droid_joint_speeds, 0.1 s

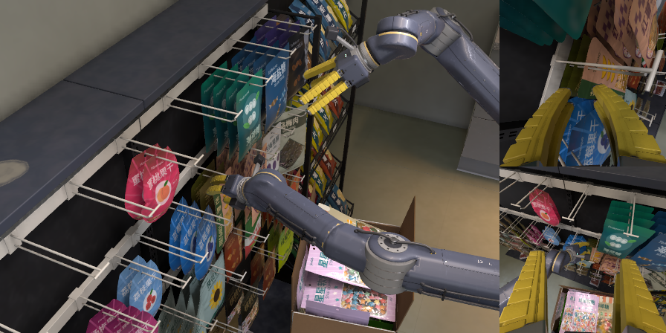R joints 126 29 -89 94 -133 98 -141, 686 -114 1475, 79 6 -62, 0 -100 -9, 110. L joints 93 1 -99 44 -91 36 -58, 904 -123 1140, 61 -55 -57, -76 -19 -62, 36. Camera 637 995 2135, 13 -77 -62, -99 -16 -1

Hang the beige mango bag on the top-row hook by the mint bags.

[-0.01, 0.02, 0.00, 0.00, 0.00, -0.01, -0.01, 0.00, -0.01, -0.03, 0.02, -0.06, 0.01, 0.02, -0.05, 0.68]
